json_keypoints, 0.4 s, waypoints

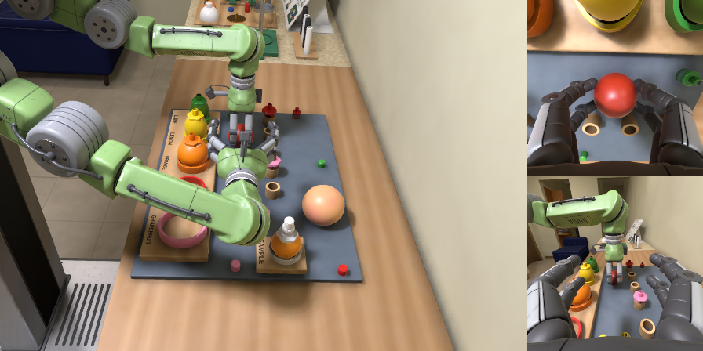R 530 -80 1061, 1 100 0, 100 -1 0, 98, tips 18 -57 147, 18 57 146, -18 57 147, -18 -56 146. L 527 128 907, 0 0 -100, 0 100 0, 48, tips 19 33 146, 18 -32 146, -18 -32 146, -18 33 146. Base. Camera 519 -843 1604, 6 76 -65, 100 -3 6
{"right": {"points": [529.8, -200.3, 1061.4, 471.4, -80.0, 1060.7, 589.5, -80.6, 1060.8], "thumb": [18.4, -57.0, 146.7], "index": [18.4, 57.0, 146.5], "middle": [-18.4, 56.9, 146.7], "ring": [-18.4, -56.5, 146.3]}, "left": {"points": [527.2, 127.8, 1026.8, 527.2, 162.3, 906.9, 527.0, 93.8, 906.7], "thumb": [19.1, 32.7, 146.1], "index": [18.4, -31.8, 146.1], "middle": [-18.4, -32.4, 146.1], "ring": [-18.4, 33.0, 146.3]}, "base": [0.0, 0.0, 0.000]}

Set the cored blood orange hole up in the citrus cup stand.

{"right": {"points": [529.1, -200.5, 1062.0, 471.1, -80.0, 1061.1, 589.2, -81.1, 1061.3], "thumb": [18.9, -57.1, 146.6], "index": [18.4, 58.1, 146.2], "middle": [-18.4, 56.5, 146.7], "ring": [-18.4, -56.5, 146.2]}, "left": {"points": [527.8, 123.9, 1052.5, 528.0, 150.4, 932.4, 527.3, 96.5, 932.6], "thumb": [18.9, 20.6, 143.4], "index": [18.4, -12.7, 141.5], "middle": [-18.4, -14.0, 141.2], "ring": [-18.4, 12.6, 141.6]}, "base": [0.5, -0.1, 0.000]}
